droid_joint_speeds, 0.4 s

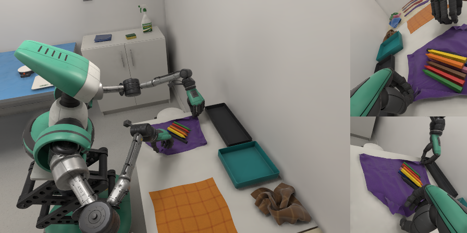R joints 85 69 -58 137 74 -68 27, 462 -127 50, 0 0 -100, 76 64 0, 26, tips 15 26 124, 21 68 125, 4 67 125, -13 68 122, -28 70 109. L joints 91 18 -44 60 80 -86 -46, 682 65 48, 0 0 -100, -22 98 0, 0, tips 15 -45 122, 20 -56 126, 4 -53 124, -13 -49 122, -27 -52 109. Torso joints 88. Base. Camera 399 -846 802, 15 77 -63, 97 -24 -5

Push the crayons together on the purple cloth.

[0.00, 0.00, 0.00, 0.00, 0.00, 0.00, 0.00, 0.73, 0.000, 0.000, 0.000, 0.000, 0.000, 0.000, 0.000, 0.000, 0.000, 0.000, 0.000, 0.000, 0.000, 0.000, 0.000, 0.02, -0.08, -0.01, -0.26, -0.05, 0.11, -0.10, 1.00, 0.000, 0.000, 0.000, 0.000, 0.000, 0.000, 0.000, 0.000, 0.000, 0.000, 0.000, 0.000, 0.000, 0.000, 0.000, 0.000, 0.000, 0.000, 0.000]
